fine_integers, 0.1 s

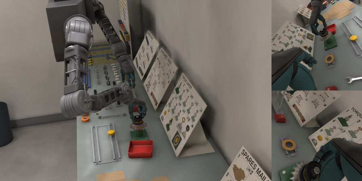R 276 -141 122, 1 -2 -100, 83 56 0, 42, tips 15 17 124, 24 74 126, 6 73 126, -10 41 58. L 272 184 182, 1 -1 -100, -34 94 -1, 96, tips 15 12 123, 23 -106 124, 6 -106 125, -10 -40 66. Camera 85 -1766 1024, 11 90 -41, 98 -16 -9
27577,-14079,12186,14631,27653,-168,4155,1536,1727,12448,2395,7418,12556,568,7347,12554,-977,4124,5799,27217,18438,18198,-5377,30856,-110,9600,1512,1229,12299,2322,-10559,12427,596,-10624,12529,-995,-4024,6631

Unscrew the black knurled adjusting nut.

27638,-13979,12386,8709,30117,-93,2689,1636,4027,11848,2195,6118,12256,568,6147,12154,-976,4171,5674,27228,18512,18212,-5371,30862,-89,9600,1509,1202,12308,2307,-10571,12422,599,-10625,12529,-994,-4056,6581
